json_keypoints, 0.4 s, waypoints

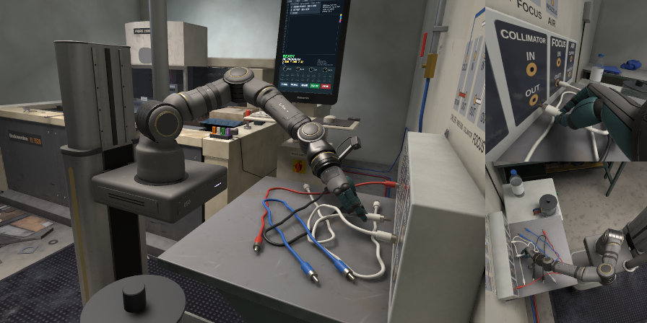R 602 -49 44, 67 -8 -74, 5 -99 14, 0, tips 14 32 105, 13 48 106, 5 38 53. Base. Camera 633 -671 318, -41 87 -28, 90 44 3
{"arm": {"points": [521.6, -40.1, 133.0, 601.5, -39.4, 43.0, 602.5, -59.2, 45.9], "thumb": [14.2, 32.1, 105.1], "index": [13.3, 47.7, 105.9], "middle": [5.4, 37.6, 53.1]}, "base": [0.0, 0.0, 0.000]}

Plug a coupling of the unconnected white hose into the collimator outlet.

{"arm": {"points": [523.1, -40.7, 132.2, 603.2, -40.3, 42.3, 604.1, -60.1, 45.2], "thumb": [13.2, 40.2, 103.0], "index": [14.3, 39.9, 103.7], "middle": [5.2, 37.2, 54.1]}, "base": [0.4, 0.0, 0.001]}
